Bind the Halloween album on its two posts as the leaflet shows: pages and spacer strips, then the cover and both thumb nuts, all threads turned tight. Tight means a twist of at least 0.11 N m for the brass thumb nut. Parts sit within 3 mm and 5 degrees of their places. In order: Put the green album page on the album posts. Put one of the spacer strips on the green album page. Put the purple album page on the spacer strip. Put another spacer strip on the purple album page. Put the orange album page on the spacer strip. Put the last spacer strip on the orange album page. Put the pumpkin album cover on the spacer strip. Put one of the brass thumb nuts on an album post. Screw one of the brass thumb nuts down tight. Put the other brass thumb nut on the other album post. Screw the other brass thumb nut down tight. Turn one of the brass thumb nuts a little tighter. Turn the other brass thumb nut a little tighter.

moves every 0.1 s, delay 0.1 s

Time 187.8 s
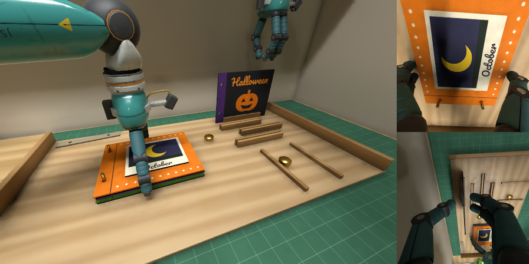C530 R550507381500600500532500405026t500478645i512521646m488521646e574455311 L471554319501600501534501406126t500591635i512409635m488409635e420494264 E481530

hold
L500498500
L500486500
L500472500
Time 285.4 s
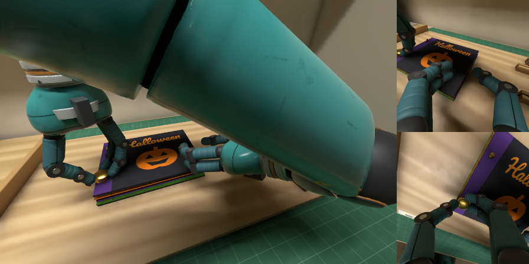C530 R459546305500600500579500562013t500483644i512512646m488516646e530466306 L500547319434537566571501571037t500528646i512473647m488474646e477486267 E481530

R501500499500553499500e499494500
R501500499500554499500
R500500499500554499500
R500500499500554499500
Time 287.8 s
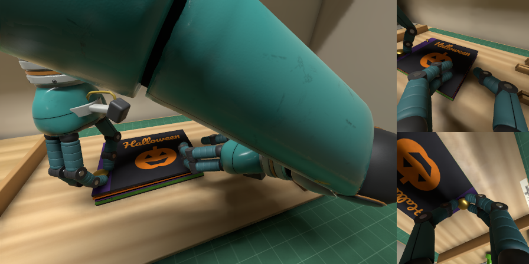C530 R459546305501600501462501408013t500483644i512512646m488515646e528461305 L500546319434536566571501571038t500528646i512473647m488472647e477486268 E481530

R498499500500539500500
R498500500500525500500
Lm500500501
hold
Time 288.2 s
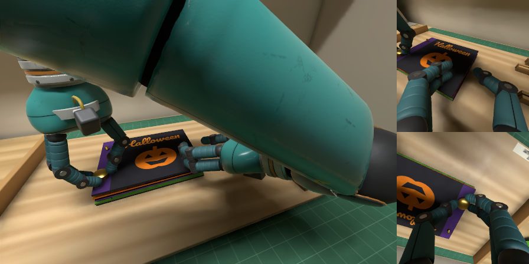C530 R462545307501600500430501429013t500483644i512512646m488515646e530459308 L503545322434536566571500571038t500528646i512473647m488472647e479485270 E481530

hold
R498499501500512500500
R498499501500525500500
R498500501500529500500t500523489m500478490
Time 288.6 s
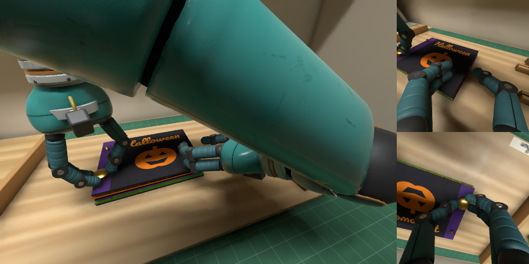C530 R461545307501600500418501443013t500483644i512512646m488515646e530459308 L503545322434536566571501571038t500528646i512473647m488473647e479485270 E481530

R499500501500527500500
R499499501500517500500 Lm500500499
R499500501500506500500
hold
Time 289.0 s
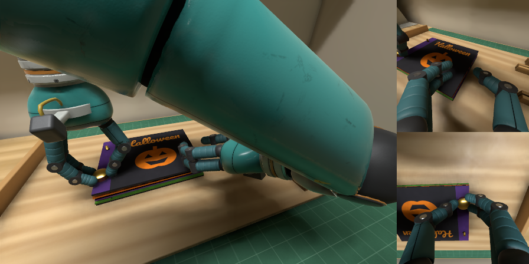C530 R461545307501600500406500466013t500483645i512512646m488515646e529458307 L503545322434536566571500571038t500528646i512473647m488472646e479485270 E481530

Lm500501500
Rt500518492i500486494m500483493
Rt500506498i500495498m500494498 Lm500501501
Rt500499500i500501500m500501500
Rt500498500i500502500m500502500
R500500501t500498500i500503500m500503500
R500499501t500497500i500504500m500504500
Rt500494500i500510500m500506500
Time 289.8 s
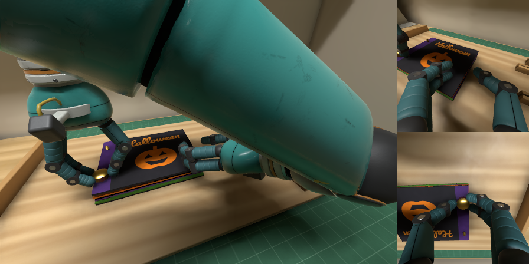C530 R461545307500600500406500466021t500479645i512516646m488519646e529458307 L503545322434536566571501571038t500528646i512473647m488473647e479485270 E481530

R500498501t500495500i500510500
R500496501500497500500t500498500i500506500m500503500
R500496500500479500500 Lm500501500
R500498500500460500500
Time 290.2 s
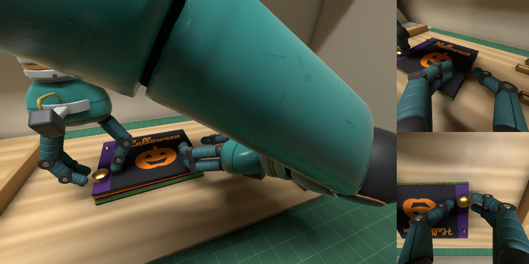C530 R461543307500600500412501453031t500475645i512524646m488523646e530458308 L503545322434536566571501571038t500528646i512473647m488473647e479485270 E481530

R500499500500451501500
R500500500500450501500
R500501500500450501500
R500500500499450500500
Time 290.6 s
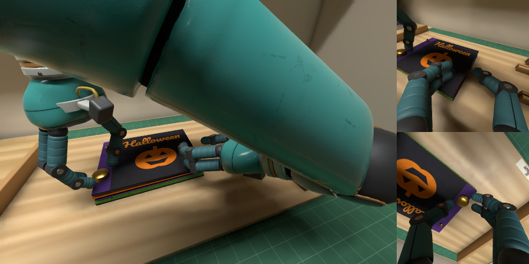C530 R461543307500600501467501406031t500475645i512524646m488523646e531459308 L503545322434536566571501571038t500528646i512473647m488473647e479485270 E481530

R500501501499449500500
R499502501500449501500
R500503500500449501500
R500502500500454501500
